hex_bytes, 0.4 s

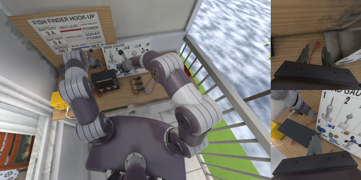R -126 582 514, -58 70 43, 59 -1 81, 0. L -332 702 649, 4 87 49, 100 0 -8, 42. Base. Camera 809, 0 87 49, 100 0 0

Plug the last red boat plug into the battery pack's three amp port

800800800800800800FFF7BB874A9C74080E94D8EA800800800
